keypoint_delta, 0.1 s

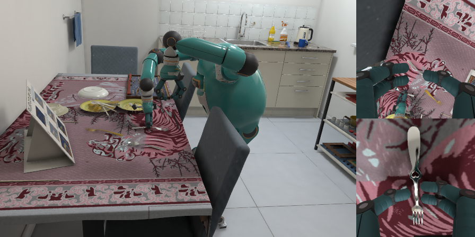R -118 679 1492, 8 99 -6, -6 6 100, 16, tips 0 -17 129, 12 16 130, -12 16 130. L -11 401 1157, 0 100 0, -87 0 -50, 21, tips 0 20 130, 12 -18 130, -12 -18 130. Base. Camera 690, 2 38 92, 100 -6 0

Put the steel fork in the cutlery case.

R500505500500500504500500496t500500499i500500500m500499500 L500500500496500498504500502t500501500i500500500m500500500 B500500500
